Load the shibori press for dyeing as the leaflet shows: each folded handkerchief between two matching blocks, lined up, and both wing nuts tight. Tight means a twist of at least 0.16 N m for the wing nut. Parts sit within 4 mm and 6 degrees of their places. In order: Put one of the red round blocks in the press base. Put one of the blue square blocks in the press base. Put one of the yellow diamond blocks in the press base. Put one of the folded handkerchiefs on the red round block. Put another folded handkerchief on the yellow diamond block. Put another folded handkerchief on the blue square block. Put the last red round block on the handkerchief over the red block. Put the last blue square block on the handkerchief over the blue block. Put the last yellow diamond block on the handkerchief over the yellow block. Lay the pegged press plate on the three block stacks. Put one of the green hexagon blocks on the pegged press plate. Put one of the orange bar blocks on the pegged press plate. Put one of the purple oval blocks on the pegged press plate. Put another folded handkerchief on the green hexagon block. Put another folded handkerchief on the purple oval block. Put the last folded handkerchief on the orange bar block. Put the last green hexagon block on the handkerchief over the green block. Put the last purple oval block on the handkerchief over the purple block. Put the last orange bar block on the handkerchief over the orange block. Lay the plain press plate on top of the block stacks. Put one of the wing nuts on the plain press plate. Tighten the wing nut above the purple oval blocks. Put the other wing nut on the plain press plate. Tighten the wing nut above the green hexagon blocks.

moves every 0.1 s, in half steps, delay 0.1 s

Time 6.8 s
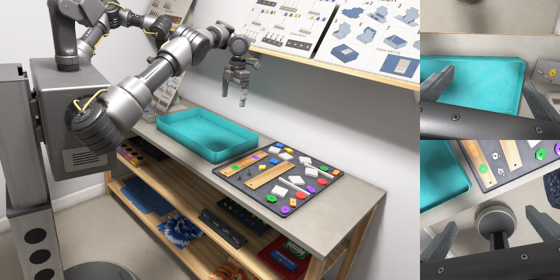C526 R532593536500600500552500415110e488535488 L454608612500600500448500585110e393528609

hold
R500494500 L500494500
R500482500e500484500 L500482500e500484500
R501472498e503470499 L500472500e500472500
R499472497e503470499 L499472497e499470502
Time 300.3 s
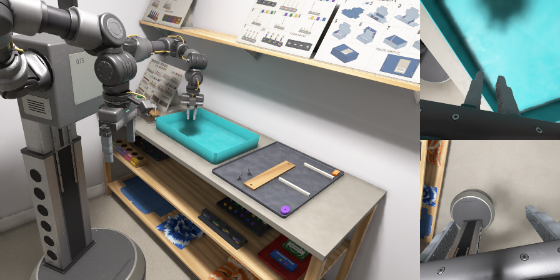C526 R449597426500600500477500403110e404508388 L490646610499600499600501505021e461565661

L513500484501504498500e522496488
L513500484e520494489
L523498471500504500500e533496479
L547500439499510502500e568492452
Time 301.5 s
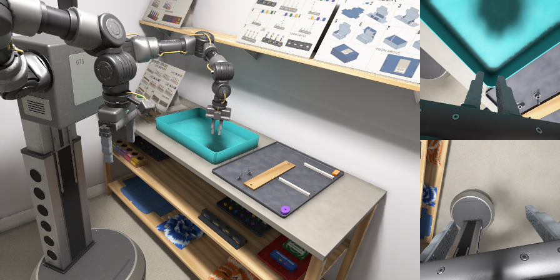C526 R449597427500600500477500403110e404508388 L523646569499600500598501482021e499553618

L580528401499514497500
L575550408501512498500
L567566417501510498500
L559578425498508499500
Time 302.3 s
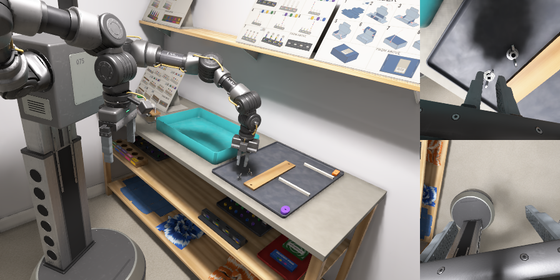C526 R450597426500600500477500403110e404508388 L552666534499600500595501467021e507569567

L501506498498500499500
hold
hold
hold
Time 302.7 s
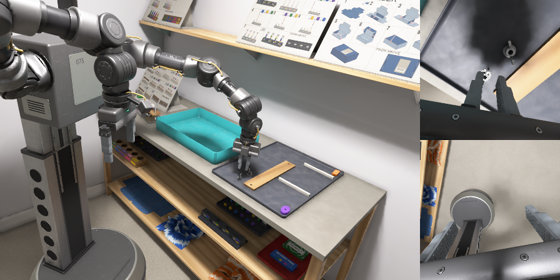C526 R449597427500600500477500403110e404508388 L553668532500600499594500467021e506572564

hold
B502500499
B511500492
B524500481
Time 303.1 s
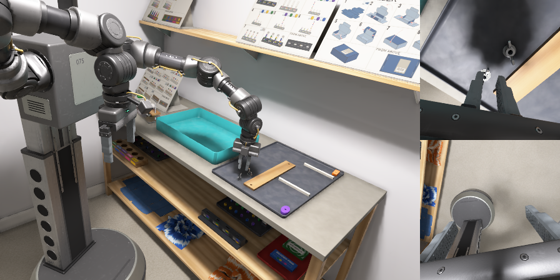C526 R449597426500600500477500403110e404508388 L553668532500600499594500467021e507572564

L504504495 B538499470
L508508492 B548498462
R506506492 L506506492 B555498458
B555498460
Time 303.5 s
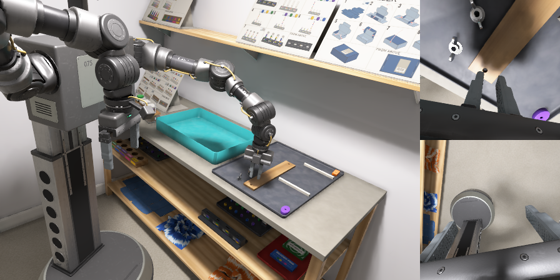C526 R454596415500600500469500405110e406508380 L566668512500600499591500459021e523572547

B547499465
B537499470
B523499481
hold
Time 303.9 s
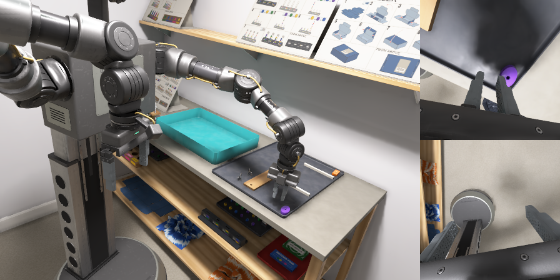C526 R462597398500600500459500409110e409508369 L583669482499600500586501450021e543572522

R495496507 L497496507
L497496507
hold
hold
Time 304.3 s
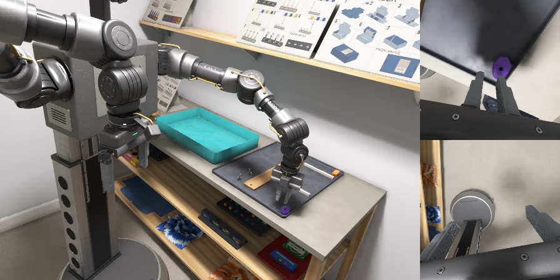C526 R461597397500600500458500409110e409508368 L584668480500600499586500449021e545572520

R502502494
hold
hold
hold
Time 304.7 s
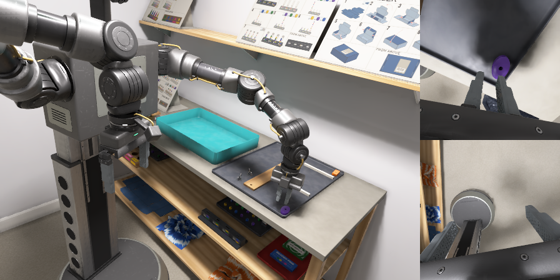C526 R462597396500600500458500409110e409508368 L584668479499600500586500449021e545572520

hold
L513514501500500496500
L521526502499498493500
L516534502497498492500
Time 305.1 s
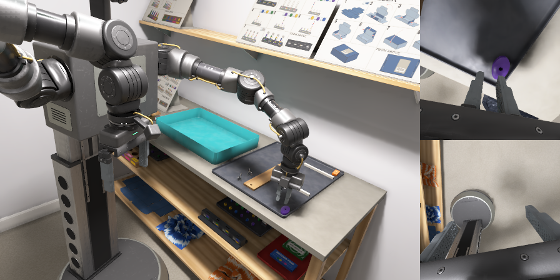C526 R461597396500600500458500409110e409508368 L585669479501600499586499449021e545573519

L508536501496500494500
L504528502497500497500
L502518501499500497500
L501508498
